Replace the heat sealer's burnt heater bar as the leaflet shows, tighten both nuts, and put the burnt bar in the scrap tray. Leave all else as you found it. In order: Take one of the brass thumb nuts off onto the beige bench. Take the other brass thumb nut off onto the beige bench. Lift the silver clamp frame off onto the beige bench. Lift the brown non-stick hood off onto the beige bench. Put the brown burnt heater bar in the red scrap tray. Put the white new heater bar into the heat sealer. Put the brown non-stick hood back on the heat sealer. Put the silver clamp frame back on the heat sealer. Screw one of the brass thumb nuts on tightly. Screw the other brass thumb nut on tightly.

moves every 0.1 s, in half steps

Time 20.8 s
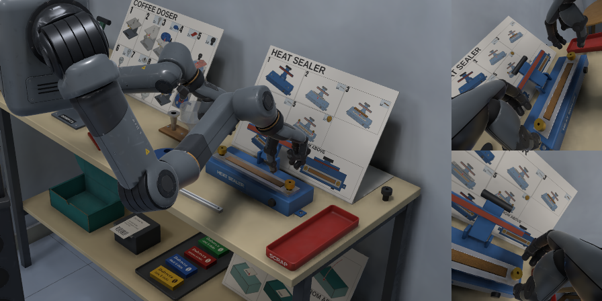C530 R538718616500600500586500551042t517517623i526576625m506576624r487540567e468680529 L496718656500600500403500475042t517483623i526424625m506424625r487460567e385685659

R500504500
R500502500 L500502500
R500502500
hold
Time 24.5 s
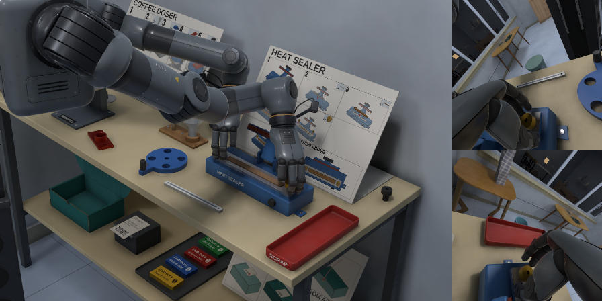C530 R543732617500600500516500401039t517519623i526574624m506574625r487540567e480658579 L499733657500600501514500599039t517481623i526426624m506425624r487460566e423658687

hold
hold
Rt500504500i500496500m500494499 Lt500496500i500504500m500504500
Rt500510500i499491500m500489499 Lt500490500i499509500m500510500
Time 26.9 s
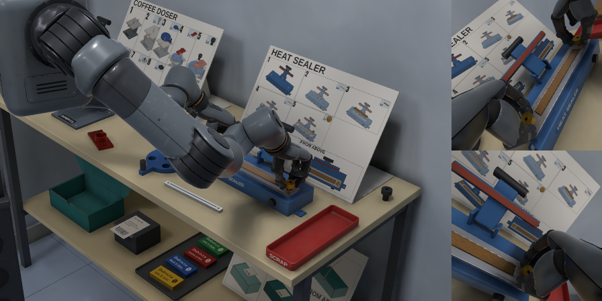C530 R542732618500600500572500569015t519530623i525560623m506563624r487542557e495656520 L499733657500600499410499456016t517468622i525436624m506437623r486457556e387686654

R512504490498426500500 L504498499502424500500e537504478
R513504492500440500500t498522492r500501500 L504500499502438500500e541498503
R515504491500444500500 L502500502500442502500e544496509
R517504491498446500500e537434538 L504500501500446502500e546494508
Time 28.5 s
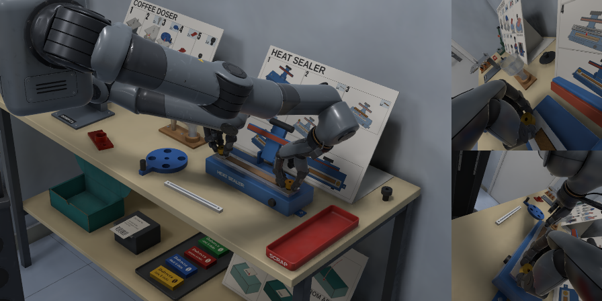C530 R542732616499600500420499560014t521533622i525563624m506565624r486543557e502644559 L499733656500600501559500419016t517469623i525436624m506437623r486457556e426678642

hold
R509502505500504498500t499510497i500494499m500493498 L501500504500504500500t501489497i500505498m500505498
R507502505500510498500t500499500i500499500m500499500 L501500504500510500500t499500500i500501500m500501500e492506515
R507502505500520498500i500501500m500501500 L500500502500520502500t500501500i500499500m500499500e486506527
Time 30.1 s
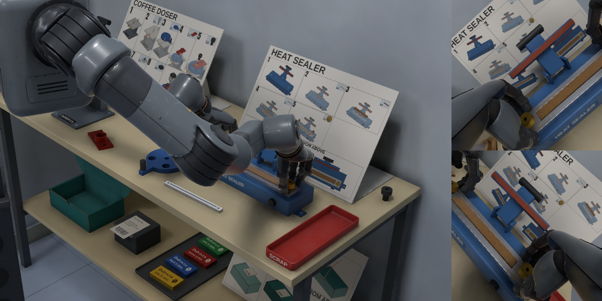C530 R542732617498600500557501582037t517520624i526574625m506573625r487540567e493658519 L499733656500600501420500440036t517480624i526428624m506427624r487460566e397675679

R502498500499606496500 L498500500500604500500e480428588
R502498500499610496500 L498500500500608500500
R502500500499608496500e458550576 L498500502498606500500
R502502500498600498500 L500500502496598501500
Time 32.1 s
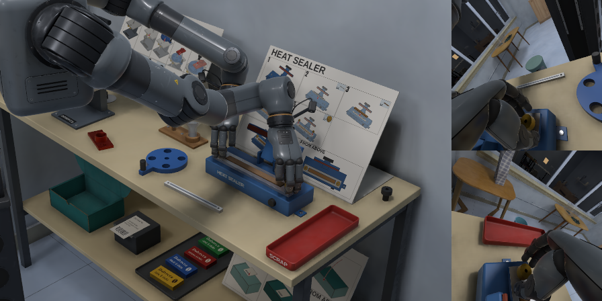C530 R542732617500600500515500401036t516520624i526573624m506573625r487540567e480659578 L499732657500600501514499599036t517480624i526428624m506427624r487460566e430642694

Rt500504500i500498500m500497500 Lt500497500i500501500m500502500
Rt500510500i499492500m500492500 Lt500492500i499507500m500508500
Rt500512500i499489500m500489500 Lt500488500i499510500m500511500
Rt500506500i499490500m500495500 Lt500499500i500500501m500501500
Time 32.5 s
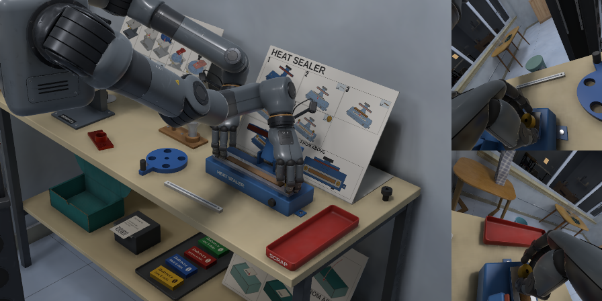C530 R542732617500600500516500401022t516528624i525566625m506565625r487541567e480659578 L499732657500600501514499599022t517473624i525433624m506434625r487460566e430642694

Rt500500499i500495500m500496500 Lt500493498i500502499m500503498r500500499
Rt501506498i500499499m500498499 Lt501486495i500505498m500505497r500500497
Rt501515496i500496498m500495498r500500497 Lt502478493i499511497m500511496
Rt502518495i500494498m500495497 Lt502483495i499507499m500508498r500500497
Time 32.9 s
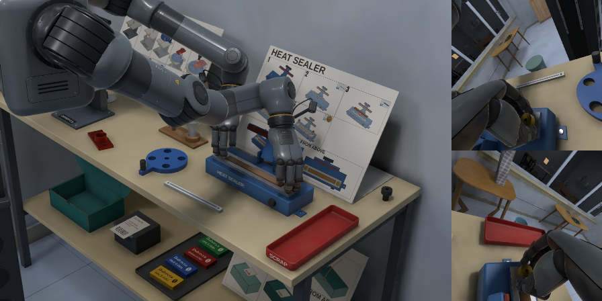C530 R542732617500600500516500401018t516529624i525565624m506562624r487541566e480659578 L499732658500600501514499599017t517469622i525436623m506436623r487460564e430642694

R500500498500494500500r500500497 L500498498500494500500t502482494i499507498m500509497r500500497
R502500498500464500500t502515496i499493498m500494498r500500497 L502500498500462500500t501488497i500504499m500506498r500500497
R502500498500430500500r500500497 L502500498500428498500r500500497
R501500496500418500500t502516496i499492498m500493498r500500497 L500500498500418498500t501486496m500506498r500500497e442480540
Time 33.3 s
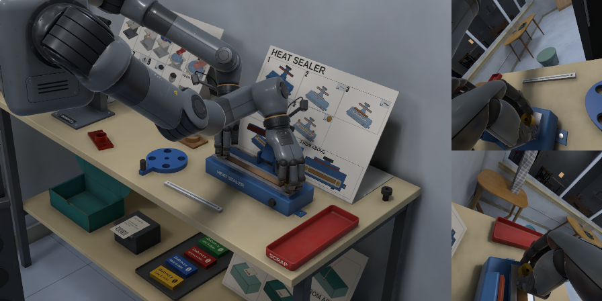C530 R542732617500600500541500409017t516530623i525565624m506562624r487541562e480666569 L499732658500600501487499599017t517470623i525436624m506436624r487460560e424641698

R501500496500420500500t502518494i499491497m500492496r500500497e512536401 L500502498500420500500t501484495i500506498m500507497
R502502498500424500500t502521493i499490497m500492496 L502502500498426500500t502482494i499507498m500509497r500499498
R504502497500430502500r500501497 L500502498498432498500e458494517
R504500497500436502500 L499500496498438498500r500499499e446526507
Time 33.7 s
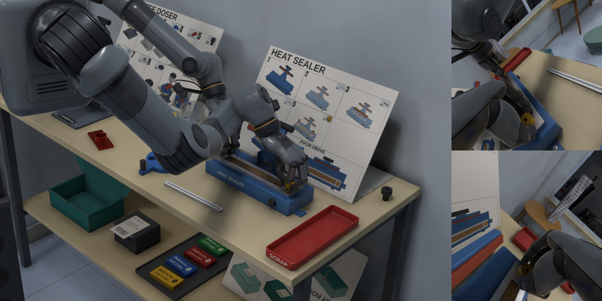C530 R542732617500600500584500445016t517530624i525564624m506561624r487541559e482671550 L499733658499600501436499577016t517469623i525437624m506436624r487459558e415637704

R504500497500438500500m500493497 L499500496498440498500r500499499
R504500497500434500500t501521493r500501499 L499500494500436498500
R506500497500426500500 L501500494500426500500
R505500495502418500500e525474421 L501500494500416500500
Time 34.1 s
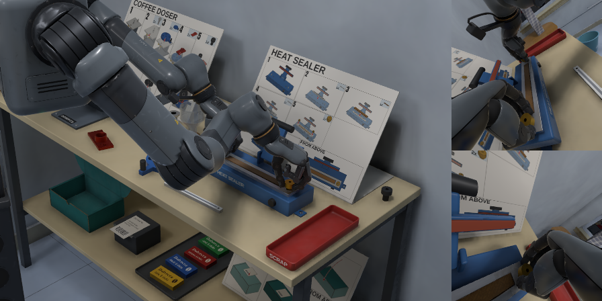C530 R542732617500600499600500493016t516530624i525564624m506561624r487542557e485670535 L499733657499600500407499536016t515469623i525437624m506436624r487458557e401651700

R505502495502408502500 L501500496502408498500
R506502497500400502500 L502500498502400498500
R506502497500398500500e544436448 L500500498500396500500t505482494m500510496r500499500e491584410
R504502497500400502500 L500500500500398500500
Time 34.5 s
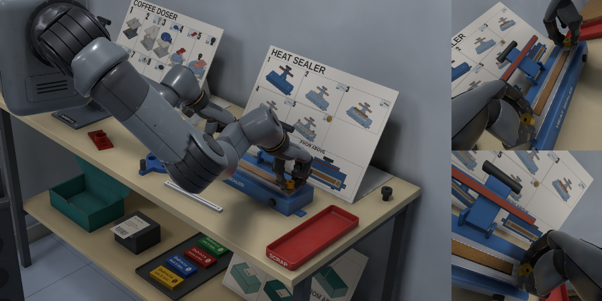C530 R542732617500600499585500553016t516530624i525564624m506561624r486542557e492660521 L499733657500600500403500474016t515468622i525437624m506435624r487458557e393672684

R504502499500412502500 L500500500502412500500
R504502499502430502500 L500498500502428502500e532536436
R504502497502438502500 L500498500500436502500
R504502497500442500500 L500500500500442502500t503484495
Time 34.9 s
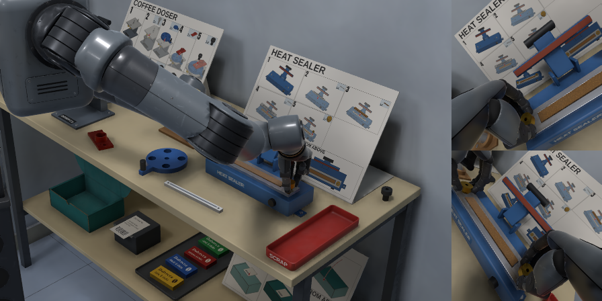C530 R542732617500600500538500592016t516530624i525564624m506561624r486542557e503644521 L499733657501600500436501423016t517468623i525436624m506435624r486457557e399681669

R506502497498448500500 L500498500500446502500
R506500499498450500500 L498498500500448502500
R504500501500448500500e499514529 L498500500500448502500e538504463
R504500501500440500500e485550529 L500500502500440502500
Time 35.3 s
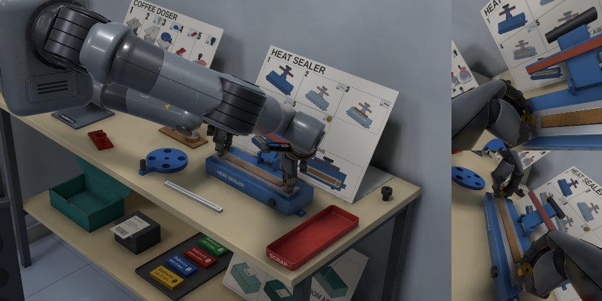C530 R542732617501600500494500600016t517530623i525564624m506561624r486542557e507638528 L499733656501600500476500403016t518468623i525436624m506436624r486457557e406683658

R502500502498422502500 L500498502500422502500t500486496i499507498m500508497e562496445
R502500502500412502500 L500498502500412500500t500488496i500506498m500507497
R501500504500414502500 L500500502498416500500t500486496i499507498m500508497
R501500504500420500500 L501498504498420500500t501483495i499507498e563476455
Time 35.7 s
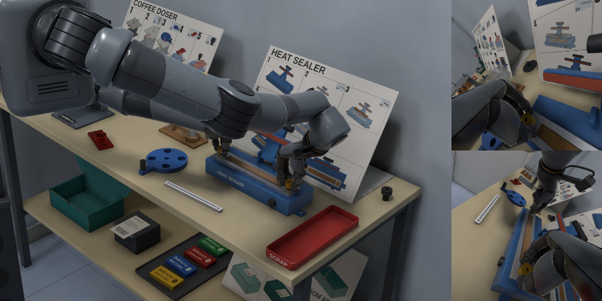C530 R542732617500600500438500579016t517531623i525565624m506562624r486542557e505645544 L499732656501600500536500407016t517469623i525436624m506436624r486457557e419681645

R498500502500444500500 L500498502500444500500t502482494m500509496e547478464
R498500502498474500500 L500498502500476502500
hold
hold
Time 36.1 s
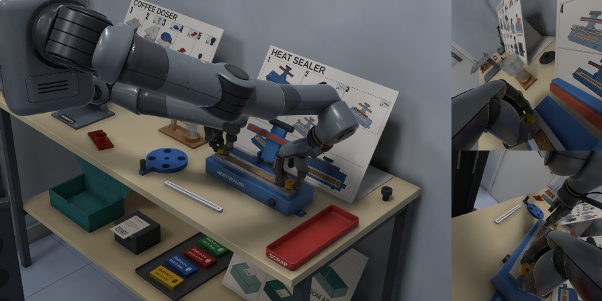C530 R542732617500600500420500560016t517531623i525565624m506562624r486542557e502644558 L499732656500600500559500419016t517469623i525437624m506436624r486457557e426678640

Rt501518494i499489497 Lt502483495
R497498505500504500500t500509498i500495499m500496499 L498498500500504498500t501492498i500503499m500504499
R497498505500508500500t501500500i500501500m500501500 L498498500500510500500t500501500i500499500m500500501e490506514
R498500502500518500500t500499500 L498498498500520500500m500499500e486506527
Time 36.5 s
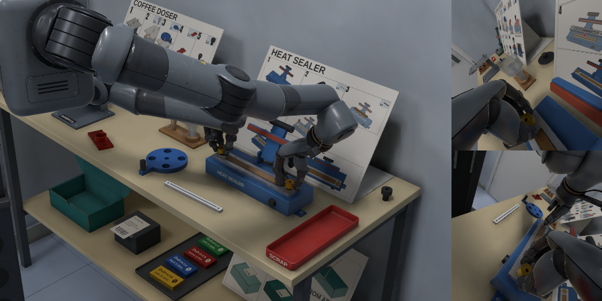C530 R542732617500600500422500563018t517529624i525565625m506562624r486542557e503644556 L499732656500600500556500417018t517470623i525436624m506436624r486457557e424679642

R500500502500534500500i500502500m500502500 L498500500500532500500t500501500i500499500m500498499
R500500500500564498500t500499499i500502500m500503500 L498500500500562500500t499502500i500498500m500498499
R502500498502588498500t500498499i500504500m500504500 L498500498502588500500t499503500i500497500m500497500e434520566
R497500496504586499500t500492499i501508500m500508500r500499504e507484399 L495500495502586500500t499508500i501493501m500494501r500502504
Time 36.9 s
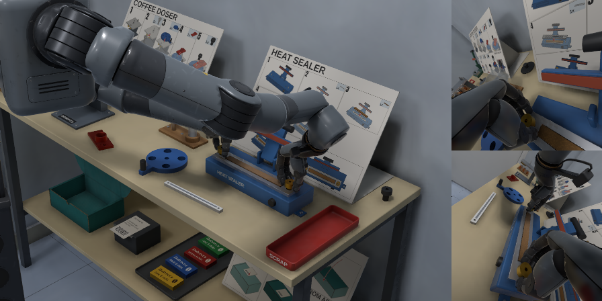C530 R543732617501600499456501590023t517527623i525567624m506565624r486542557e505645537 L500732657500600501516501401023t517473624i525433624m506433624r486457557e415682652

R498498498502570500500t500493500r500498506 L493500497500572500500t500508500m500494501r500503506e444506550
R500500500502562500500m500505500r500498507 L498500500500564500500t500505500r500502507
R502502500502560500500i500501500m500502501r500499505e509466468 L500502502500560500500t500501500r500501505
R502502498502554500500i500499500r500500504 L500502500500554500500r500500504
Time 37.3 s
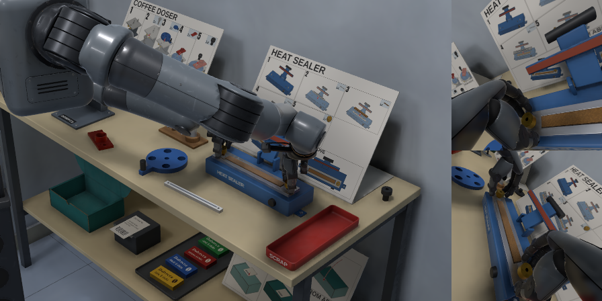C530 R543732617500600499505501600037t517520623i526574625m506572624r487540564e506638526 L499732657500600501466501406036t517480624i526428625m506427625r487460564e405682663

R500498500502548500500 L498500498500548500500i500499500
R496500501502548500500t500501500 L498500498500548500500
R498500500502550500500r500500501 L500500500500550500500
R500502500500566500500 L500500502500566500500
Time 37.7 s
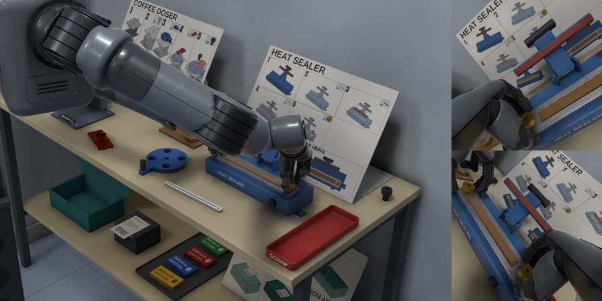C530 R542732617499600500540500592036t517520623i526573625m506573625r487540566e502644520 L499732657500600501434501425036t517480624i526427625m506427625r487460566e398679672

R502502500500590498500e444590491 L500500500500588500500e467452581
R502500500500606498500 L498500502500602500500
R504498499499610496500 L498500502498608500500
R504502497499608496500e460560562 L500500502498606500500e519406588
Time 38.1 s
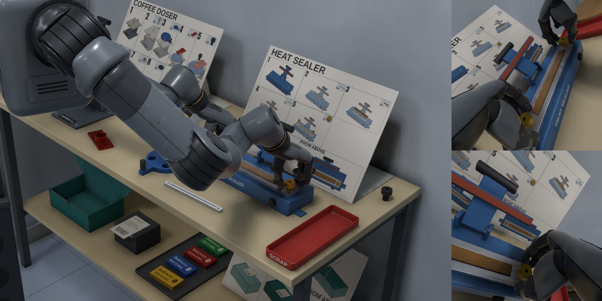C530 R543731617499600500591501541036t517521623i526573625m506573625r487540567e491662523 L499733657499600502401500489036t517480624i526427625m506427625r487460566e394666690

R502502498500602498500 L502498502498600500500
R502502498498592500500 L502498502498588500500
R498502498498574500500 L503498504498572500500
R498502498498560498500e488510563 L501500506498558500500
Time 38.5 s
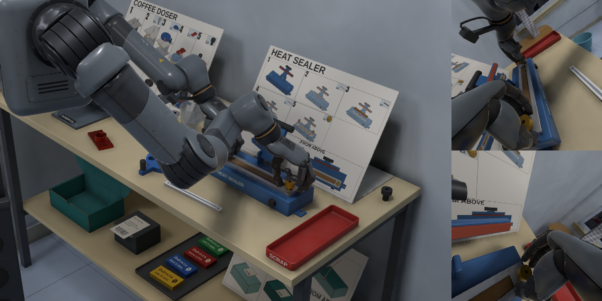C530 R543732616500600501597501475036t517521623i526573625m506573625r487540567e485670539 L499733657500600501416500553036t517480624i526427625m506427625r487460566e406645703

R498502498498556500500 L501500506500554502500e566432509
R498500500498556500500 L501500506502554502500
R498500502498560500500 L502500502500558502500
R500500502498564500500 L504498499500564502500e529528479
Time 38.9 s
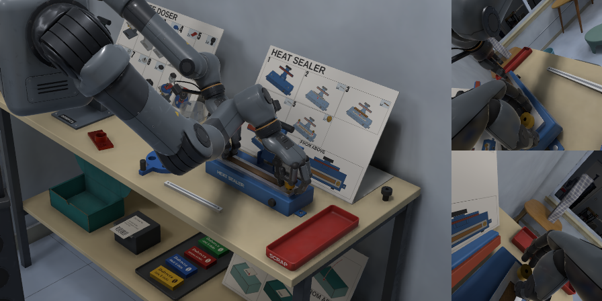C530 R543732616500600501577501436036t517521623i526573625m506573625r487540567e482670552 L500733658501600502445499583036t517480624i526427625m506428625r487460566e418635703

R500498502498566500500 L504498497500568502500
R500498500500578500500 L500500500501580504500
R498500500500590500500e501440603 L502498500500594502500
R496500501498566500500 L504498497500568502500
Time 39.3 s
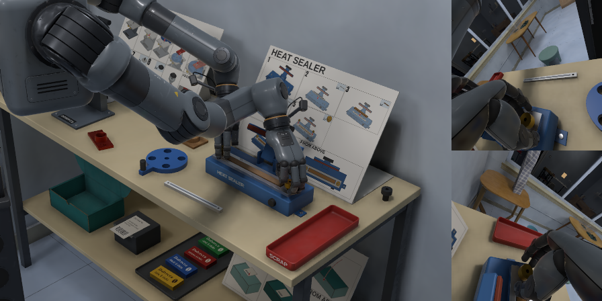C530 R542732617500600501527501404036t517521623i526573625m506573625r487540567e481662572 L500733658501600501502499600036t517480624i526427625m506427625r487460566e427642696

R500496500498528498500 L504498497500528502500
hold
hold
hold
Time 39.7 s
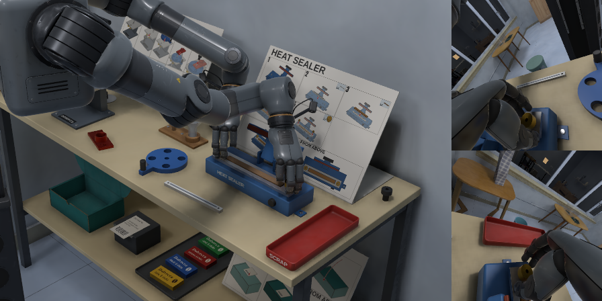C530 R542732617500600500515500401036t517521623i526573625m506573625r487540567e481659577 L500732657500600500514500599036t517480624i526427625m506427625r487460566e430642693

hold
Rt500504500i500496500m500495500 Lt500495500i499505500m500505500
Rt500509500i499490500m500489500 Lt500490500i499511500m500510500
Rt500511500i499489500m500492500 Lt500497500i500502500m500501500
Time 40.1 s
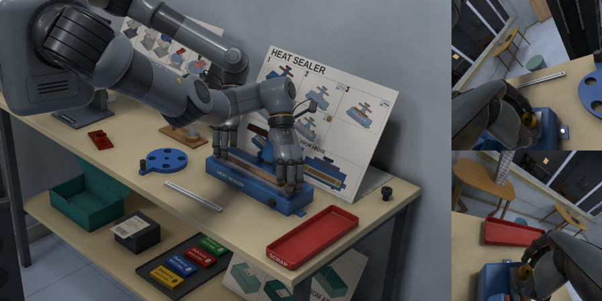C530 R542732617500600500515500401028t517524623i526569625m506568625r487540567e481659577 L500732657500600500514500599027t517475624i525432625m506432625r487460566e430642693

Rt500504500i500498500m500498499r500500499 Lt501491498i500505498m500504498r500500499
Rt501510498i500497499m500497498r500500497 Lt502484496i499508498m500507497r500500497
Rt502517494i500494497m500493496 Lt502479493i499511497m500511496
Rt502519494i499492498m500492497r500500497 Lt502481494r500500497
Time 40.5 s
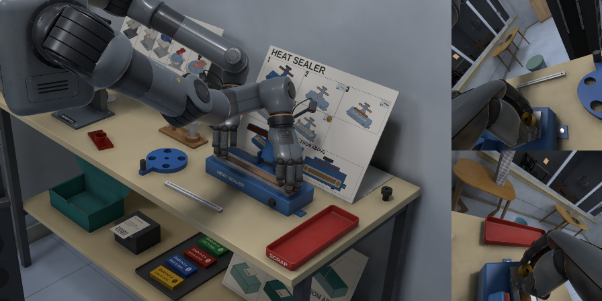C530 R542732617500600500516500401018t517530623i525564624m506563624r487540564e481659577 L500732658500600500514500599017t517469623i525435624m506437623r487460564e430642693

Rt502519494i499491497m500491497r500500497 Li499511497m500506498r500500497
R501500496500484500500r500500497 L500498498500484500500r500500497
R502500498500444502500r500500497 L500498498500444500500r500500497
R501500496500416500500r500500497 L498500498500416500500r500500497e438482543
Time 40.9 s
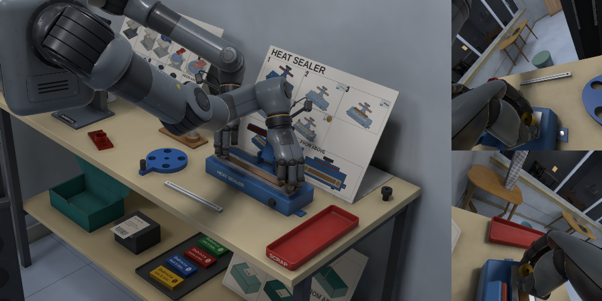C530 R542732617499600500534500406016t517530623i525563624m506562624r487540561e482664570 L500732658500600501495499600016t516469623i525435624m506438623r487460560e426642696

R501500496500414500500 L498500498500416500500
R501500496500422500500r500501498 L498500498500422500500r500499498
R501502496500428500500 L498500498498428498500
R501500496500432500500 L497500496498434498500e454508514
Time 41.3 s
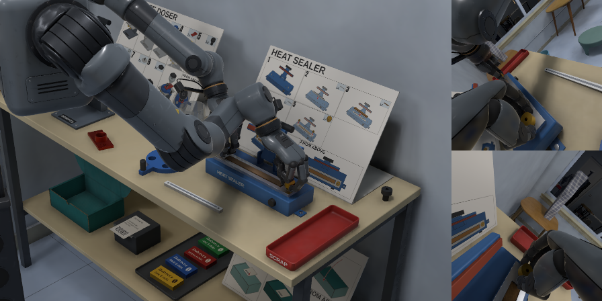C530 R542732617500600500581500441016t518530623i525563624m506562624r487541558e483670551 L500732658500600501439499580016t516469623i525435624m506438623r487459558e416637703

R503500495500436500500t501519494i499493498r500501499 L497500494498440498500r500499499
R503500495500436500500 L497500492500438498500
R503500495500430500500 L499500492500430500500
R505500495500420500500 L499498492500422500500
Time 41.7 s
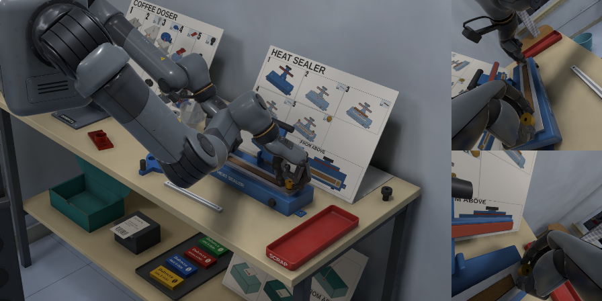C530 R542732617500600500599500487016t518530623i525563624m506562623r487542557e486669536 L499733658499600500409499542016t515469623i525436624m506437623r487458557e403649702

R505500495500412502500e526464425 L499498494500412498500
R506500497500402502500 L501498494500402498500t506483495m500508497r500499500
R506502497502398500500e539440441 L501498496500396500500
R504500497502396500500 L501498496502396500500
